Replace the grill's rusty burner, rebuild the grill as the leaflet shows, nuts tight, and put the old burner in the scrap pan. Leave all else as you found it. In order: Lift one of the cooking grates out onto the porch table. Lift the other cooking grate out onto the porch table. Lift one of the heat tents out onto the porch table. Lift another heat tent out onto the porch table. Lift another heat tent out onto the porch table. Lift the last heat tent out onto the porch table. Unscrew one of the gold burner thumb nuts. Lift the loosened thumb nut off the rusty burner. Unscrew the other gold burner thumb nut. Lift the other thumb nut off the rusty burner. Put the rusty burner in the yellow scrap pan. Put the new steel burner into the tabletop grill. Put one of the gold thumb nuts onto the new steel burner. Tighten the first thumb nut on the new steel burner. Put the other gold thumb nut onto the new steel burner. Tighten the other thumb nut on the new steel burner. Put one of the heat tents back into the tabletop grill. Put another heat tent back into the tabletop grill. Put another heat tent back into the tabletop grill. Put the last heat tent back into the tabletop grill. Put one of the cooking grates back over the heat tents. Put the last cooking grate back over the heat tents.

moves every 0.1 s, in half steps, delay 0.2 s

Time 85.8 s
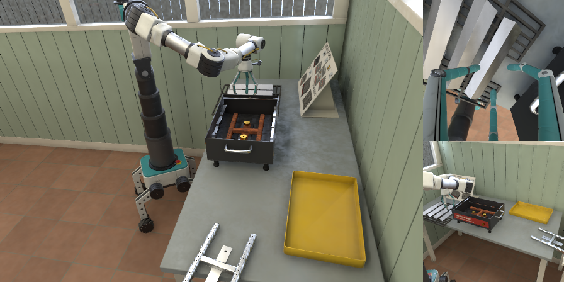C535 R531699647499600496479496402068t500460699i535520699m465520699e488621573

R496404501t500502500i497498500m503498500
R496446503t500507499i490495498m510495498
Rt500502500i497498500m503499500
Rt500504499i494497499m506497499
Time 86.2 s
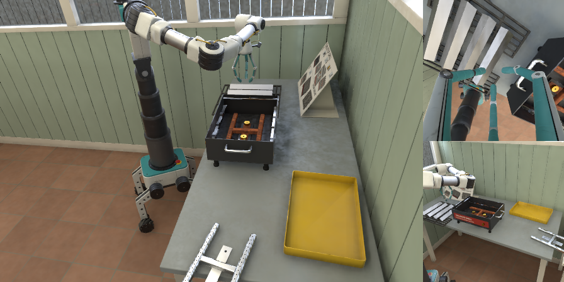C535 R531676647500600500479500402042t500473699i524514699m476514699e490613569

Rt500499501i502501501m498501501
hold
hold
B499496500
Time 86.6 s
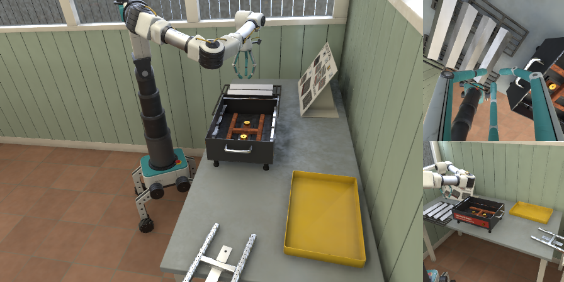C535 R531674647500600500479500402033t500476699i520512699m480512699e490612569

B497490500
B495481500
R499498492 B493474500
B492466500
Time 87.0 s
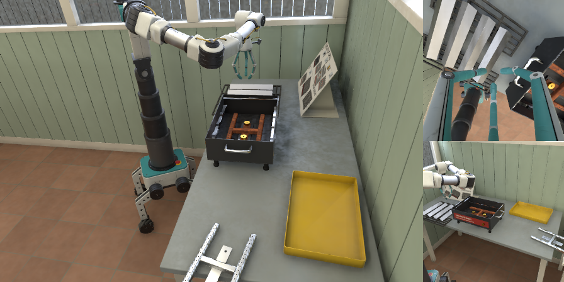C535 R531674646500600500479500402036t500475700i521512699m479512699e490612568

B490460500
B488453501
B486448501
B485443500
